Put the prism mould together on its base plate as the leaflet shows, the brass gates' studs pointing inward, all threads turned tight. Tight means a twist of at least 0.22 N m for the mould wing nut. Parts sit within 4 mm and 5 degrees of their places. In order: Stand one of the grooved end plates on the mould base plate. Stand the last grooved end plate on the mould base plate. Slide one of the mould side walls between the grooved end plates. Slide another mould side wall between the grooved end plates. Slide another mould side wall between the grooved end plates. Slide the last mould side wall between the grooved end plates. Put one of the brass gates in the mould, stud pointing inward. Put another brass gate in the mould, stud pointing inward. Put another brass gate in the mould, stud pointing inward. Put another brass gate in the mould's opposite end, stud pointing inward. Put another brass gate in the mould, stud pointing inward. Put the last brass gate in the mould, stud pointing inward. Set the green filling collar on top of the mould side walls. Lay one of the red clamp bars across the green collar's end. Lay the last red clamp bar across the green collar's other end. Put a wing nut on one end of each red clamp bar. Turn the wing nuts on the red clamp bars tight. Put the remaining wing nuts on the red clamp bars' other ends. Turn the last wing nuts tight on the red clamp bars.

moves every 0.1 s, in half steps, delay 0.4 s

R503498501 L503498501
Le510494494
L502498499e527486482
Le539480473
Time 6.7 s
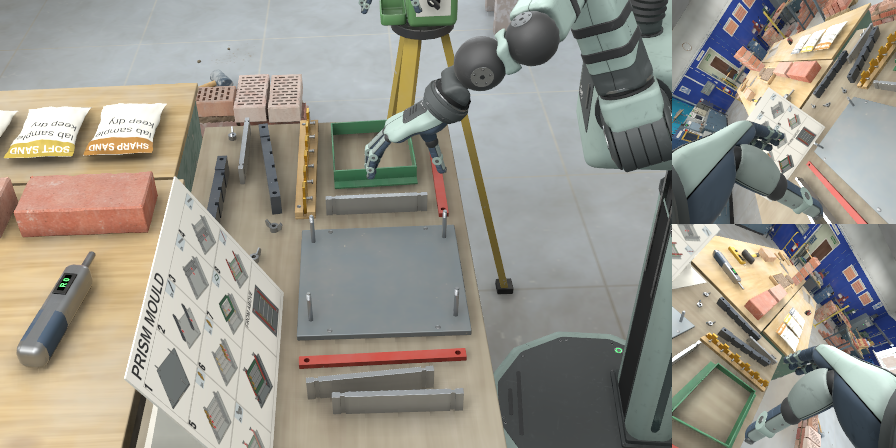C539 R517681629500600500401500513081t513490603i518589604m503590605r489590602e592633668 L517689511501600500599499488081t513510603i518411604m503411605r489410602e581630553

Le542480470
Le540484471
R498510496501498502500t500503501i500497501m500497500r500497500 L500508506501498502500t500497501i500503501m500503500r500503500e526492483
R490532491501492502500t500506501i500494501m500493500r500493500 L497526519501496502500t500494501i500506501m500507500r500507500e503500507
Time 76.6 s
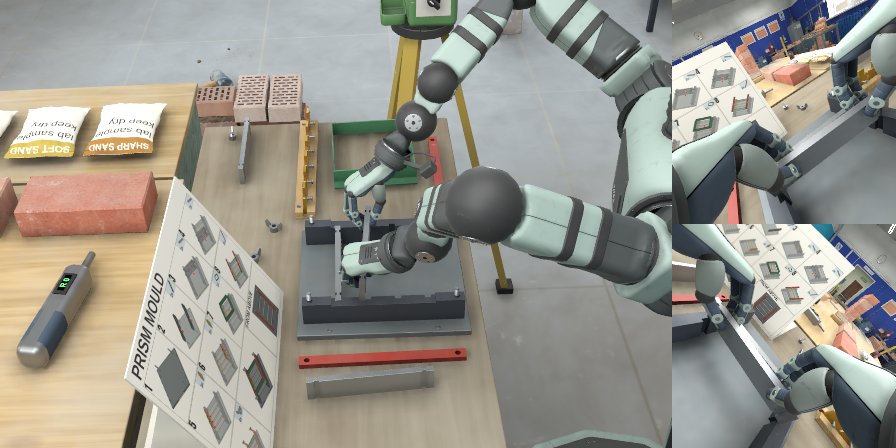C539 R501747553501599484402498480005t513530604i518548605m504545605r490542602e571660602 L500749523496592540599509489005t513472604i519455605m503455605r489457602e536660452

R504494498
R504496500498500501500t499525488i499485493m500494498 L504494498498498501500t503473488i499515492r501509495
R504496500494500500500 L504492500494498500500
R504498500491500499500 L504488500491500499500
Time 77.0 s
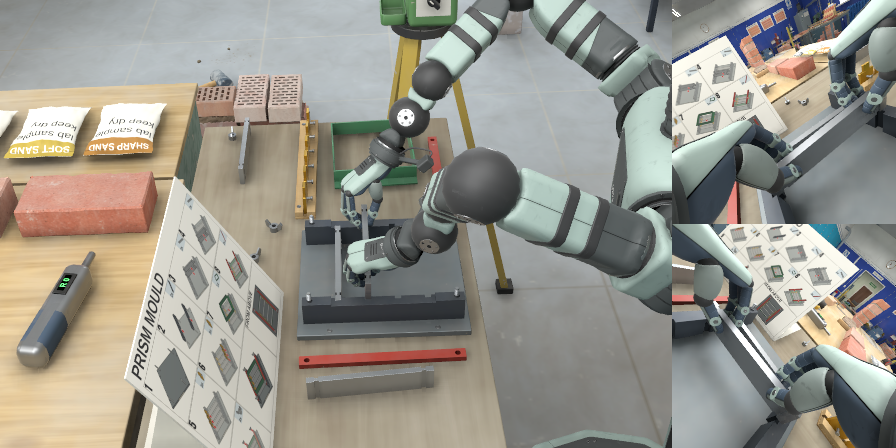C539 R500747554503598482403498474005t513530604i518548605m504545605r490542602e571661603 L501751524496593537600507495005t513472604i519455605m503455605r489457602e536659457

R504498500490500497500 L504486500491500499500
R504498498491500499500 L504488498491500499500
R504498498 L502490499
hold
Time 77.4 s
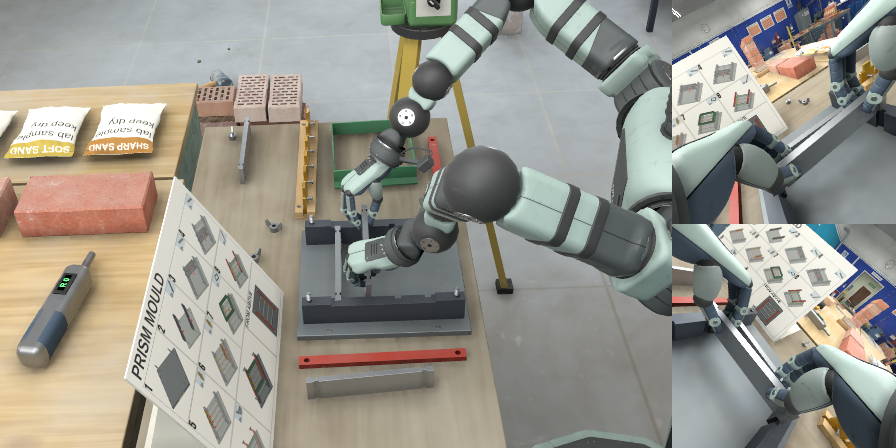C539 R500747554503598480403498475005t514529604i520548605m504545605r490542602e572662604 L501750524495593535600507495005t513472604i517455605m503455605r490456602e536658458

R504496498
hold
R504496498499498498500
R504498498500500496500 L500498500501502497500
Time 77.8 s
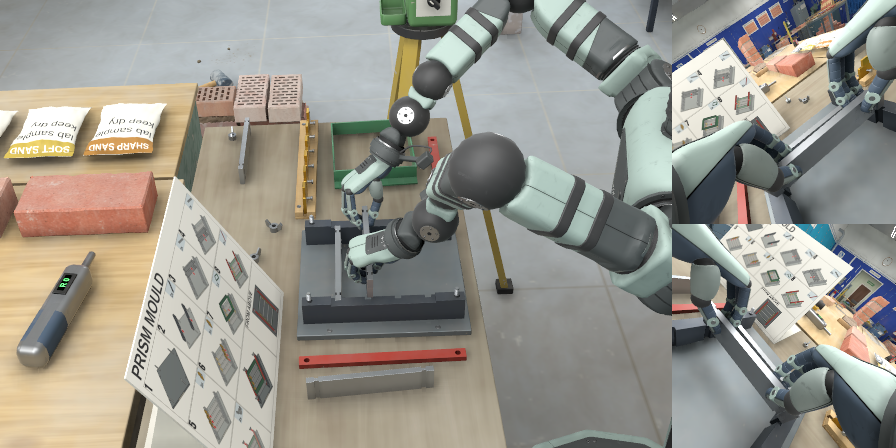C539 R500747554503597474403497476005t514529604i521548605m504545605r490542602e572664607 L502749524496595530600506494005t513472604i517455605m503455605r489457602e538656461

R502502499500502494500 L496500502500502494500
R500502500 L494504500
R500504500 L496504502
R504502500 L504502500500500500500
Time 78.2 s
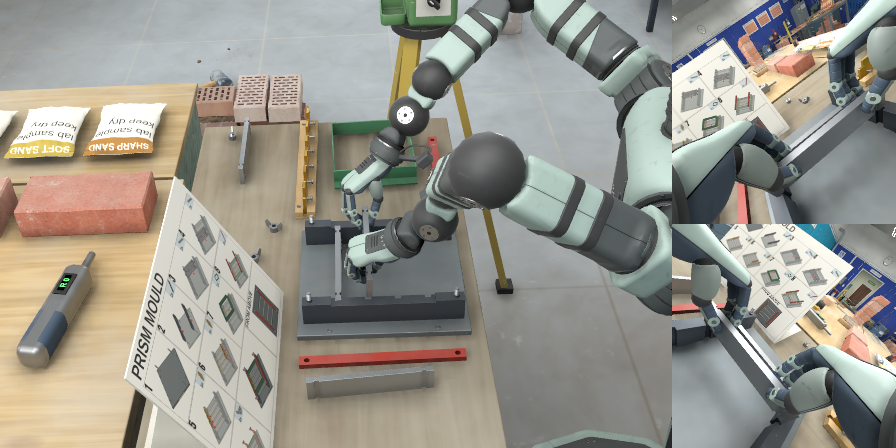C539 R501747554504597474403497475005t514529604i521548605m504545605r490542602e572664607 L501748524496595530600506494005t513472604i517455605m503455605r489457602e538656461

R510500498 L509500501
R509498496 L507498497
R506500493 L504498494
R500500494 L498500494
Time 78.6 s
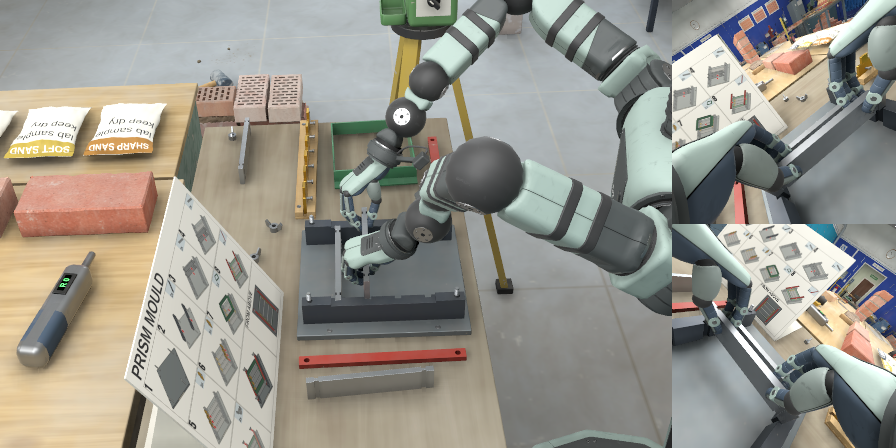C539 R500748555506596474403500477005t514529604i521548605m504545605r490542602e571664606 L500750524499595530600503493005t512472605i517455605m503455605r489457602e537657460

R498502494 L496502495
R501502497 L499502498
R506500498i495484493m500495498 L502500499
R506500500 Li499514494m501504498
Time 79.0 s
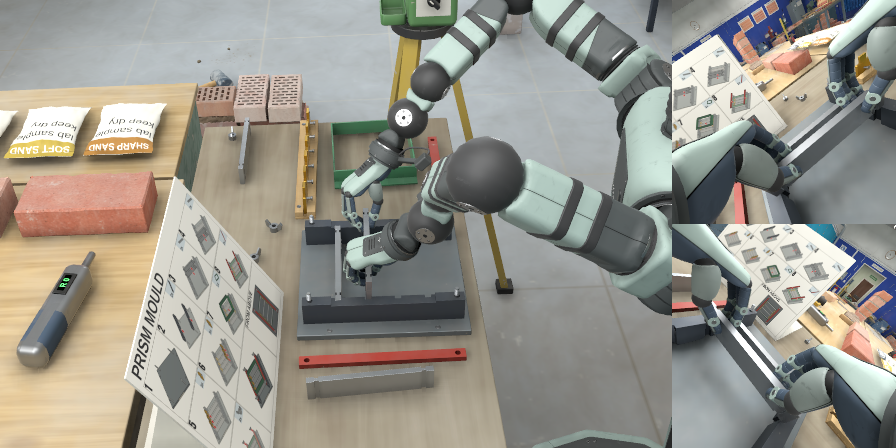C539 R501749554506596474403500477005t514529604i521548605m504545605r490542602e571664606 L501750524499595530600503492005t513472604i517455605m503455605r489457602e537657460

L502498499
hold
hold
R504508500501500502500 L506508498501498502500m500503499
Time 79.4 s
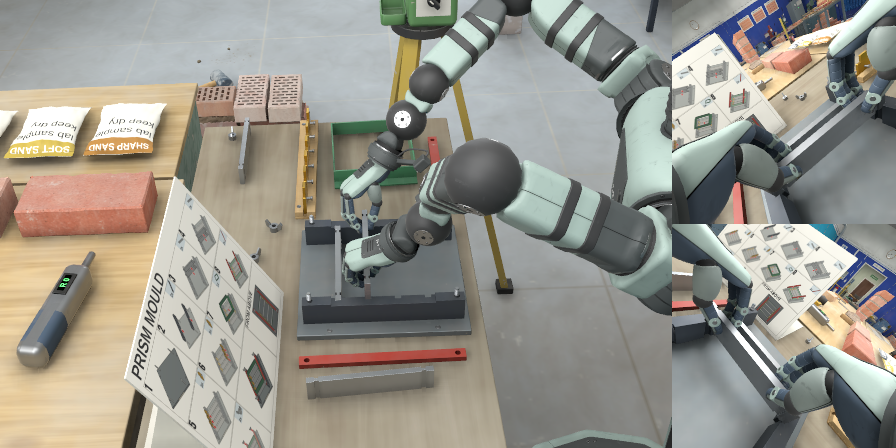C539 R500750554506596474403500476004t513530604i515548605m503545605r490542602e571665606 L501751524499595530600503493005t513472604i517455605m503455605r489457602e537658460

R506520498 L507520497500498504500
R506530498501500502500 L506530498
R504532500 L506534498
R504526500 L504526498
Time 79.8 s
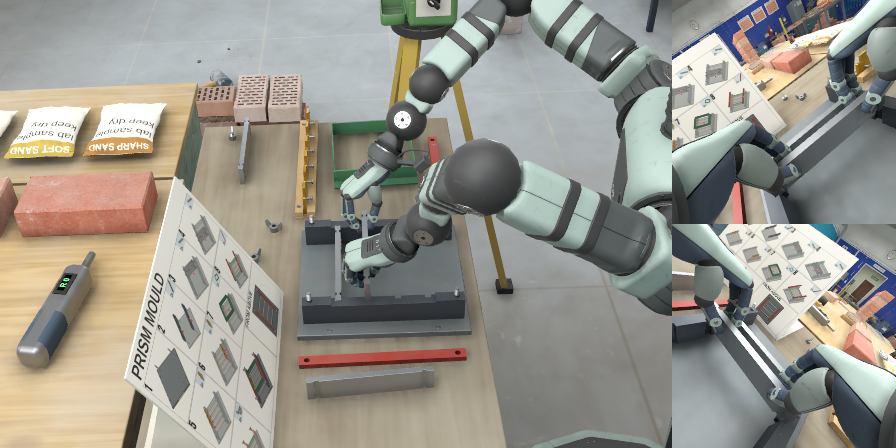C539 R500750554506596474403499476004t513530604i513547605m503545606r490542602e571665606 L501751524499595530600503493005t513472604i517455605m504455605r489457602e536658460

R504516500t499524489i503484493m501494496r500496498 L504516498
R504506500 L506506498
hold
hold
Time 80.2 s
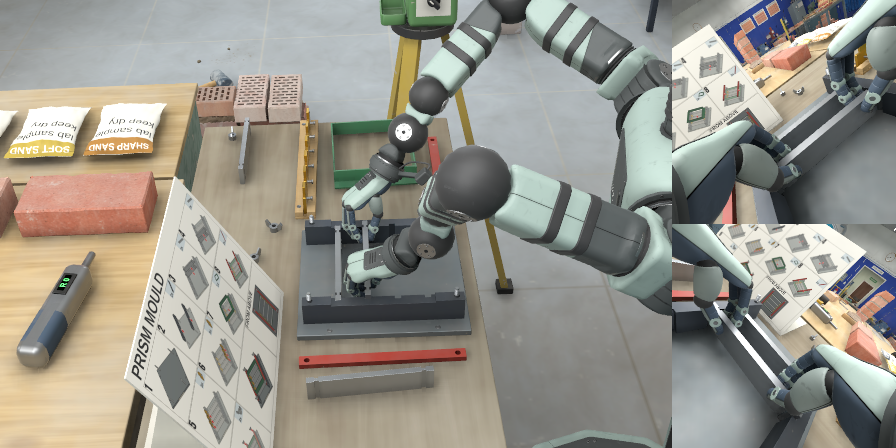C539 R500757554505596474403498476004t513530604i514547605m503545606r490542602e569668606 L501758524498595530600505493005t513472604i517455605m504454605r489456602e534662462

R504500498t498519492i501487495m500495498r501497499 L504500498t502480492i500511495r501507496
Rt499507498i501496499m500498500r500499500 Lt500493498i500504499m500501500r500502499
Rt500499500i500501500m500501500r500501500 Lt500501500i500499500m500499500r500499500
hold
Ri499500499m500501499r500501500 Lt500501500m500499500r500499500
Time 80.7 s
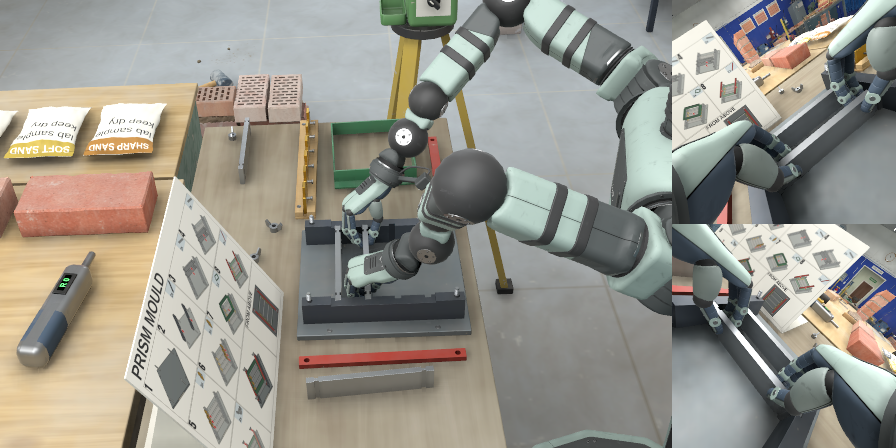C539 R500759554505597474403498476004t513530604i515548605m503546605r490542602e568670606 L501760524497595530600505493005t513472604i517454605m504454605r489456602e533663463

Rt500499500i499500500m500501500r500501500 Lt500501500i500499500m500499500
Rt500497500i499502500m500503500r500503500 Lt500503500i499497500m500497500r500497500
Rt500495500i501505500m500507500r500507499 Lt500505499i500493499m500494499r500492500
Rt500497500r500508499 Lt500502500r501491499
Rt500499500i503503500m500504500r500508500 Lt500499500i501497500m499496500r501492499
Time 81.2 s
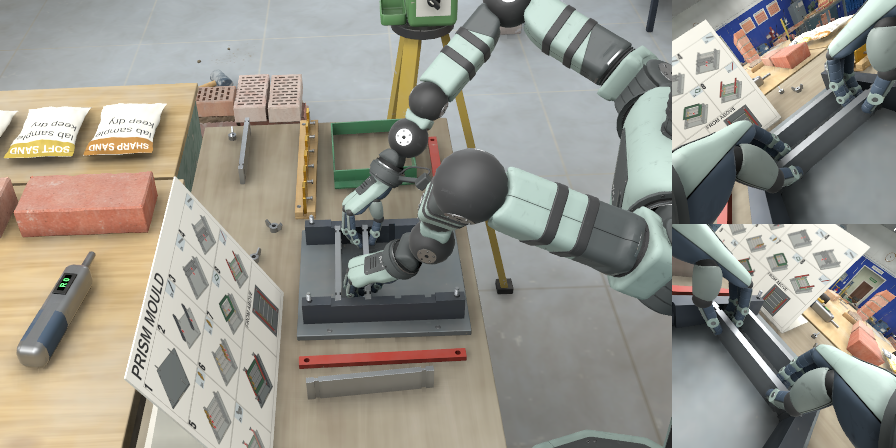C539 R501759554505597474403498476008t513528604i515550605m503547605r489544603e568670606 L501760524497595530600505493009t513474605i517452606m504453606r489454603e533663463

R502494499t500499500m500502500r500506500 L501494497t500500501i501497500m499497500r500495499
R502472499t500498500i501502500m500503500r500505500 L502474499t500502500i501497500m499497500r500497500
R499448503m500502500r500503500 L501450502t500501500i500499500m500498500r500500501e513474484
R489428515t500497500i500503500m500503500r500503500 L490426513t500503500i500497500m500497500r500498501
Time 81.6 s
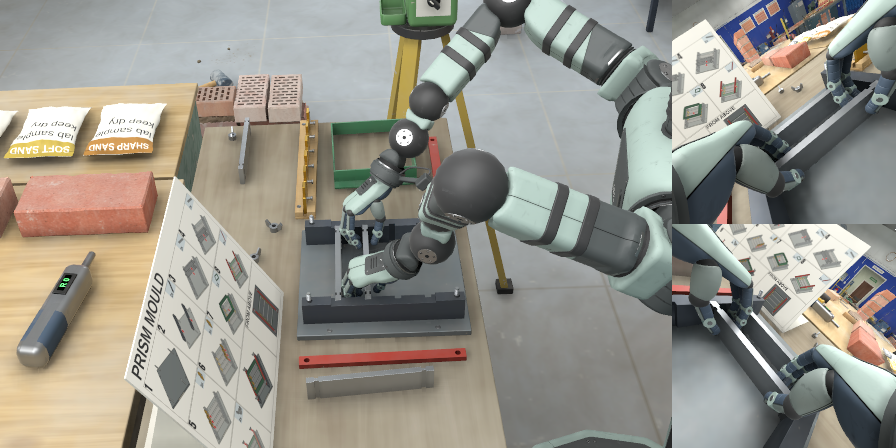C539 R501759554505597474403499476018t513524604i516554605m503554605r489551602e568670606 L501760524498595530600505493018t512477604i517446605m504447605r490446602e533663463

R472424533500504500500e519476505 L476418527500504500500r500499500
R450448557499508498500r500502500 L454444551498508496500
R433480575498510496500 L434476572498510494500
R426500582498510496500 L427496580498510494500
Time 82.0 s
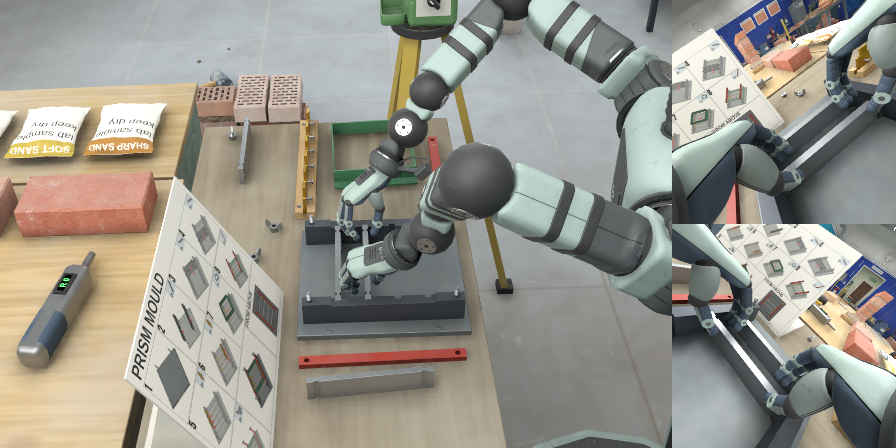C539 R500752555505597474403498476021t513523604i517556605m503556605r489556602e570667606 L501753524498595530600505493021t512477605i518444605m503444605r490443602e535660462

R430502578497510499500 L430500576498510496500
R452506556 L448498558499508498500
R474510532501504502500 L466494540500506500500
R490508513 L483494518
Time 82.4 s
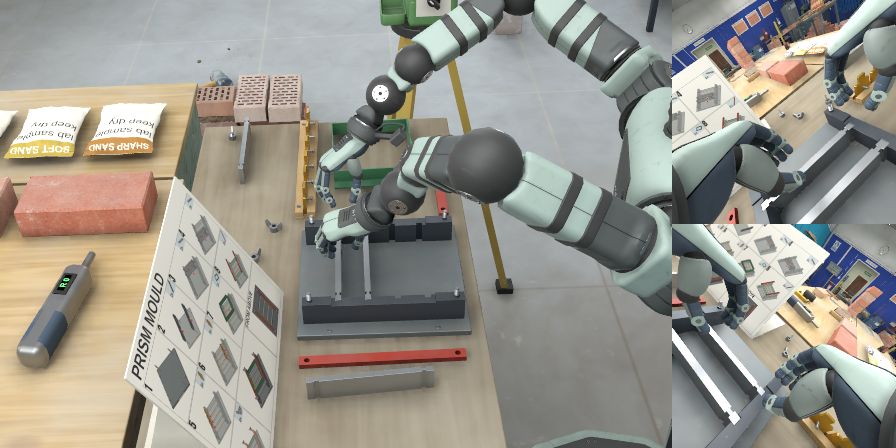C539 R489743568505596473402500482025t513521604i517558605m503558605r489559602e572665607 L490743536502596529599502488025t512479605i518442605m503442605r490442602e537657466

L495498504
hold
hold
hold
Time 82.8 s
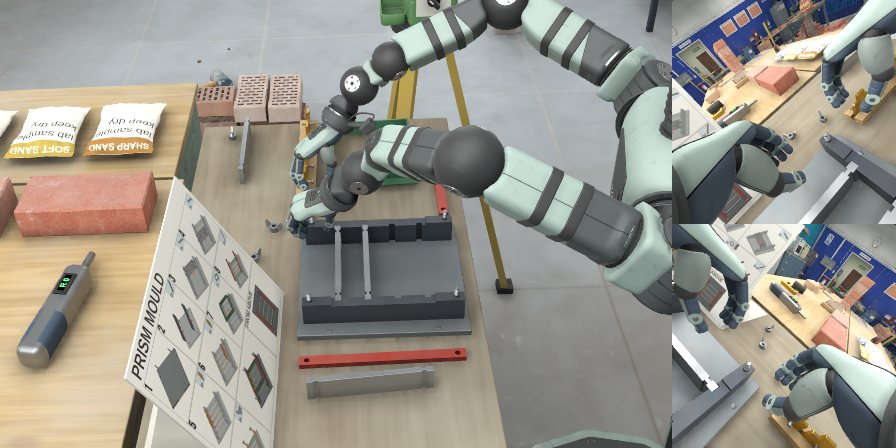C539 R479745579504596472401500486025t513521604i517558605m503558605r489559602e567671605 L480743548506596527598499482025t512480605i518442605m503442605r490442602e535664477

hold
R503498497 L503498497
R502498495
hold
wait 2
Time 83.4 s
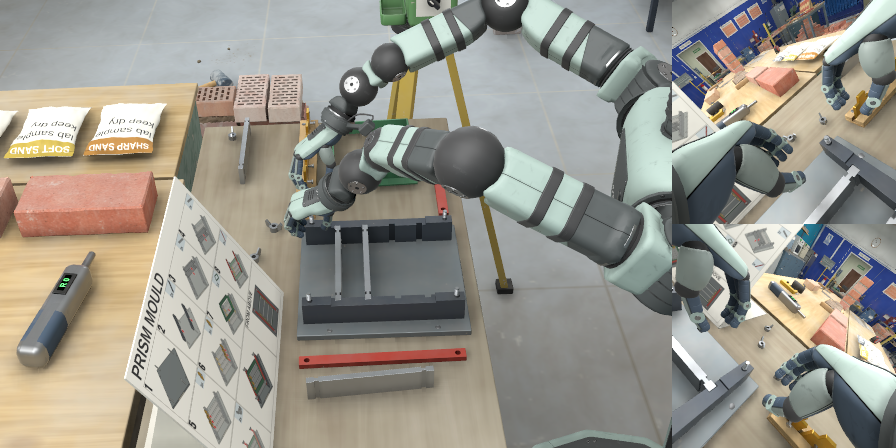C539 R479745579504596472401500486025t513521604i517558605m503558605r489559602e567671605 L479744548505596528598500483025t512480605i518442605m503442605r490442602e535665478

B502498500
L503498497 B506493500
B513484500
R500500504499500498500 B520476501
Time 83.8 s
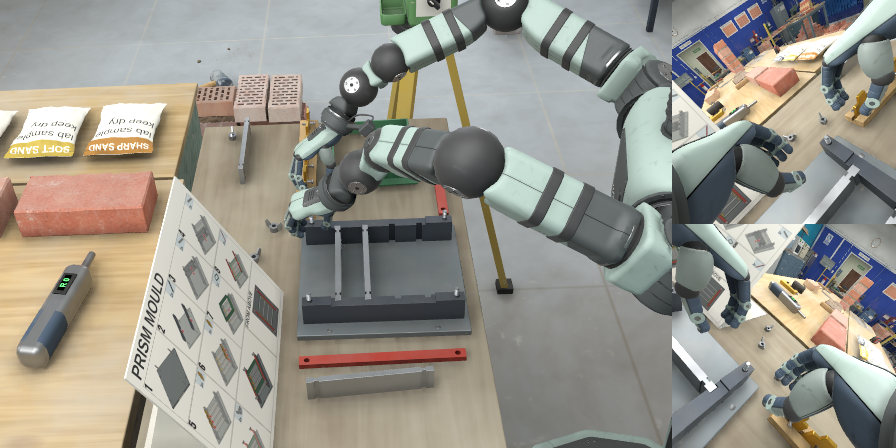C539 R479745579504596472401500486025t513521604i517558605m503558605r489559602e567671605 L479743548505596528598500483025t512480605i518442605m503442605r490442602e535665478

R499502509 B526468501
B531462501
B535456501
B539451501
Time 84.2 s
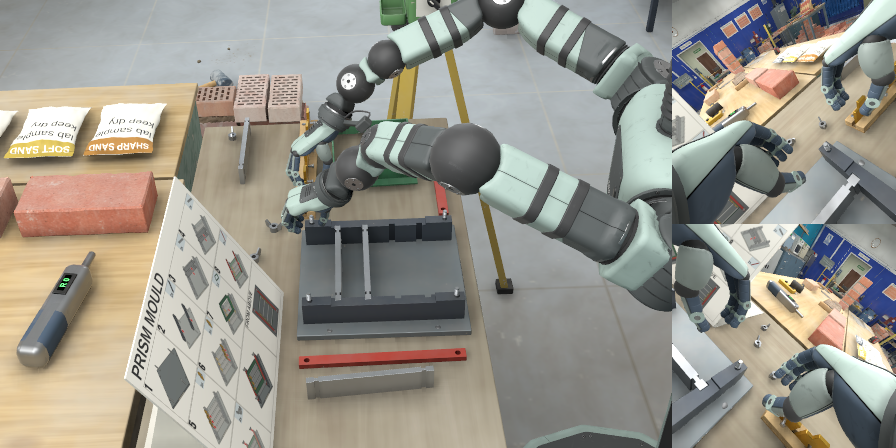C539 R476745582504596473401500486025t513521604i517558605m503558605r489559602e565672608 L477743552505596528598500483025t512480605i518442605m503442605r490442602e533665481

B542448501
B543447501
B543447501
B543448501
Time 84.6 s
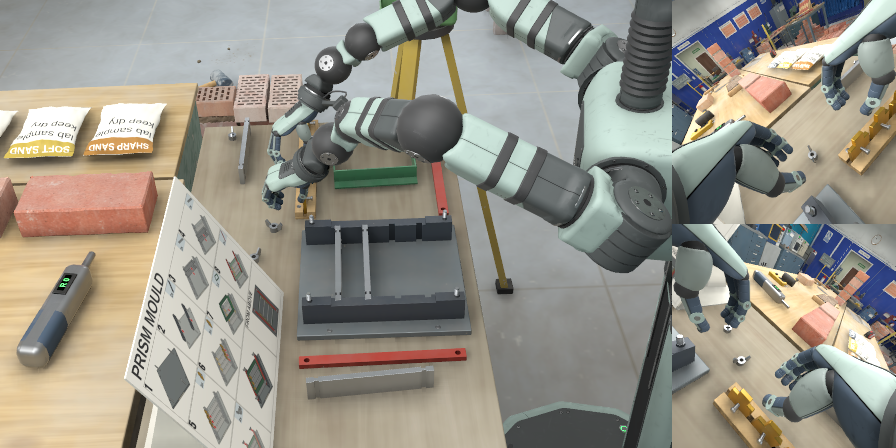C539 R466745602505596472401501486025t513521604i517558605m503558605r489559602e555672626 L467744572505596528599500483025t512480605i518442605m503442605r490442602e524665499

B540451501
B537454501
B532460501
R504496494 B528466501
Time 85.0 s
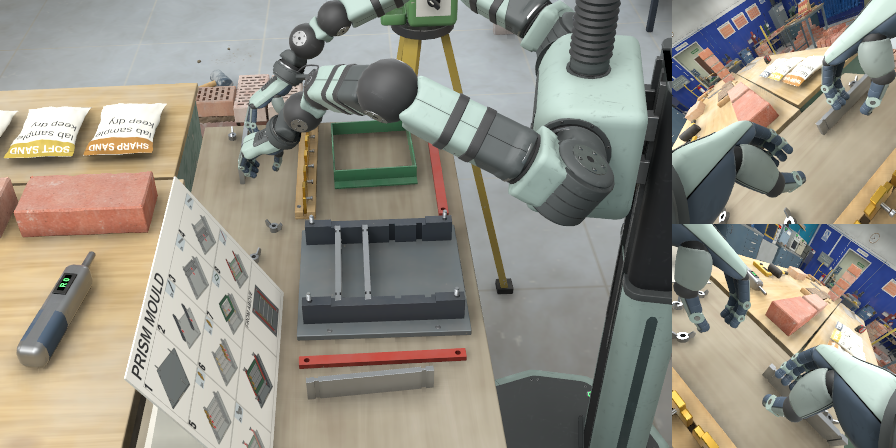C539 R453745629505596472401501485025t513521604i517558605m503558605r489559602e542671652 L454744598505596528599500483025t512480605i518442605m503442605r490442602e512665525

B522473501
B515481500
B509489500
hold
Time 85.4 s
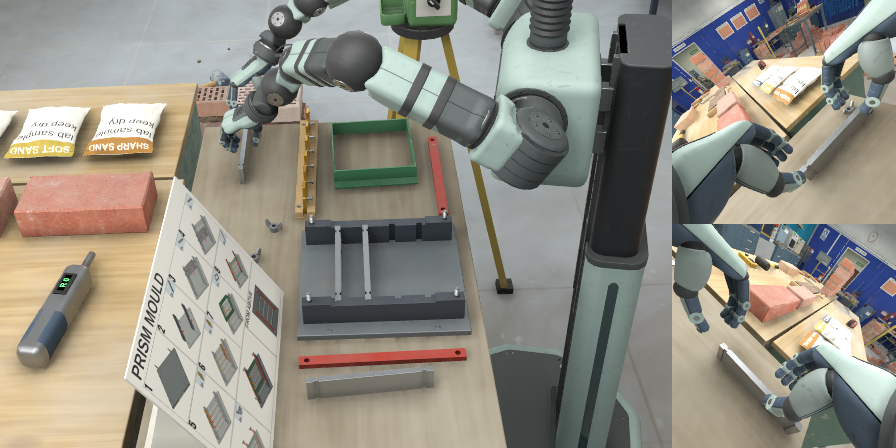C539 R442745650505596472401501485025t513521604i517558605m503558605r489559602e531671674 L443744619505596528599500483025t512480605i518442605m503442605r490442602e500665547

hold
hold
hold
hold
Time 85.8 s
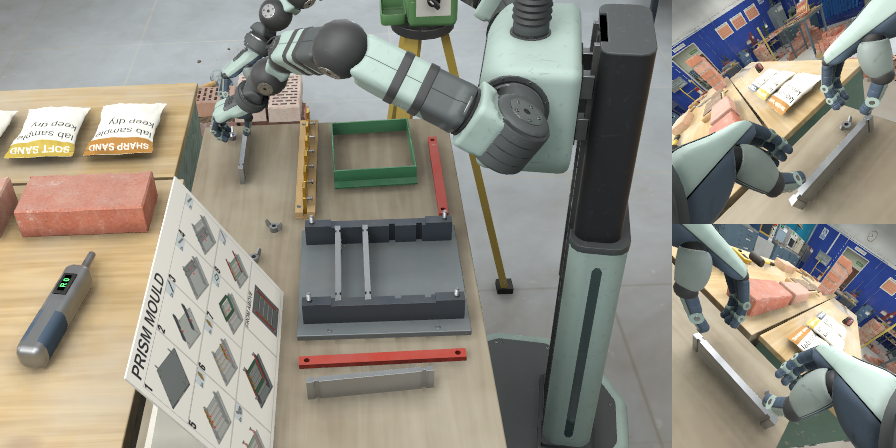C539 R438746658505596472401501485025t513521604i517558605m503558605r489559602e526671684 L439744627505596528599500484025t512480605i518442605m503442605r490442602e495664556

hold
hold
hold
hold
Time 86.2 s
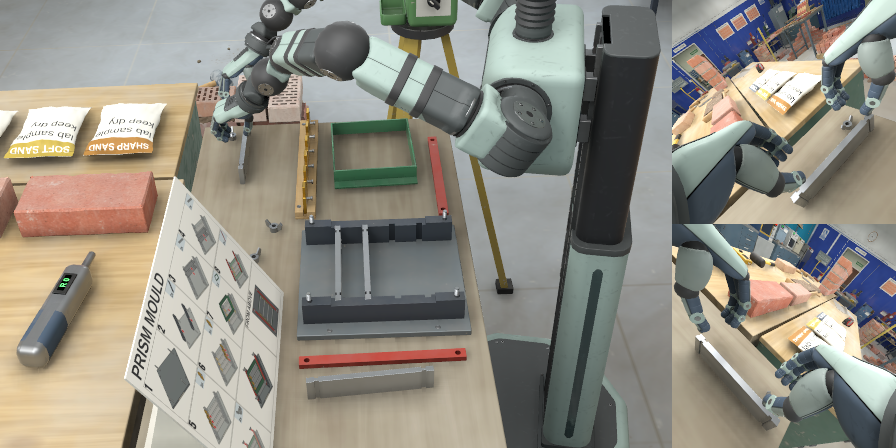C539 R438745657505596472401501485025t513521604i517558605m503558605r489559602e525671684 L439743626505596528599500484025t512480605i518442605m503442605r490442602e495665557

hold
R504516498 L504520498
R506532498 L504540498
R506540498 L503548497
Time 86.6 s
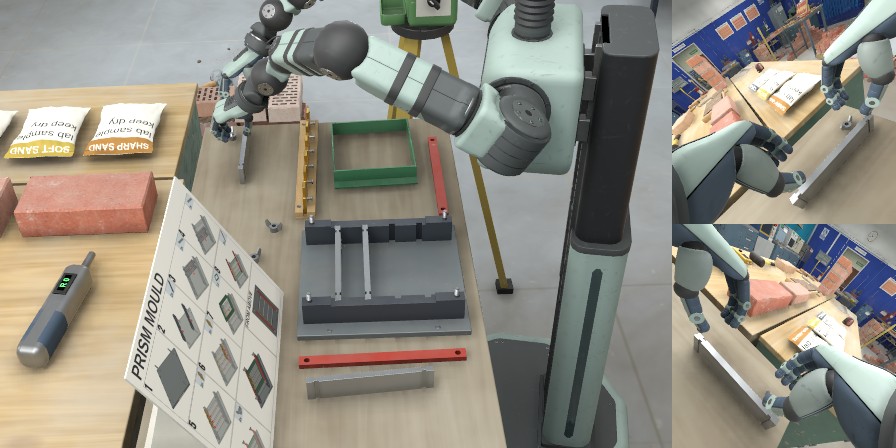C539 R438745657505596472401501485025t513521604i517558605m503558605r489559602e525671684 L439743627505596528599500484025t512480605i518442605m503442605r490442602e495665557

R503534497 L502540495
R503520497 L503524497
L504508498
hold
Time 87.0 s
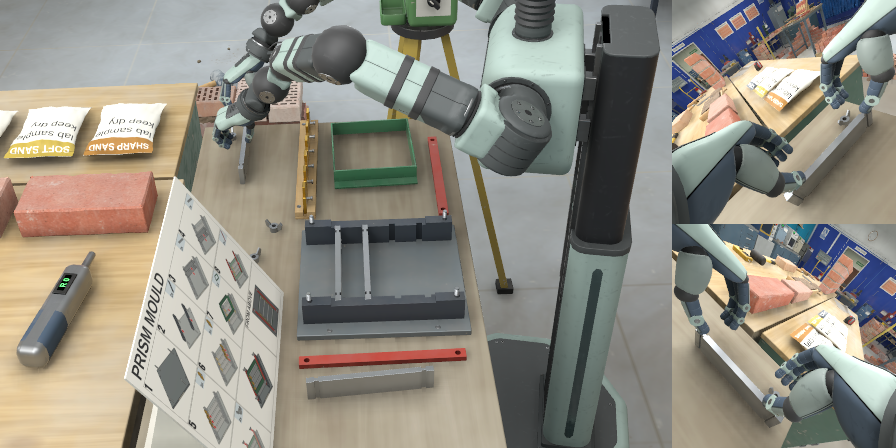C539 R438749657505596472401501485025t513521604i517558605m503558605r489559602e525673684 L439748627505596528599500484025t512480605i518442605m503442605r490442602e494667558

hold
R500520500500502500500 L504518498500502500500
R500540500 L502538499
R500548500 L502544499
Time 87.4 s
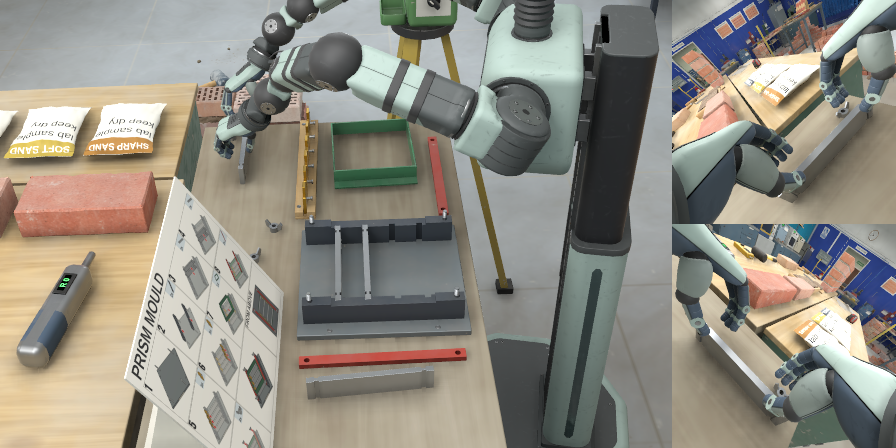C539 R438754657505596472401501485025t513521604i517558605m503558605r489559602e524676685 L439754627505596528599500484025t512480605i518442605m503442605r490442602e493670558

R501540497 L502536499
R503522497 L504520498
R504506498
hold
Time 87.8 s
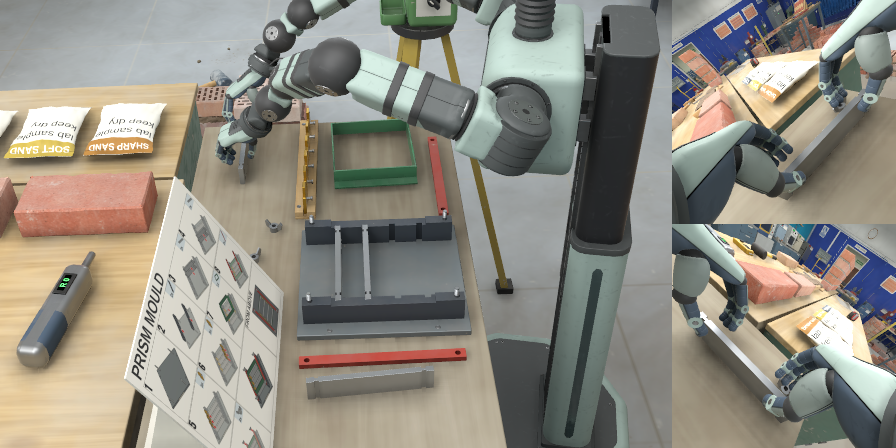C539 R438758657505596472401501486025t513521604i517558605m503558605r489559602e523678684 L439757627505596528598500483025t512480605i518442605m503442605r490442602e492673559

R504498498502500499500t500501500i500498500m500498500r500499500 Lt500497500i500501500m500501500r500501500
Rt500504500i500495500m500495500r500496500 Lt500494500i500504500m500504500r500505500
Lt500494500
Rt500504500i500495500m500495500r500496500 Lt500494500i500504500m500505500r500505500
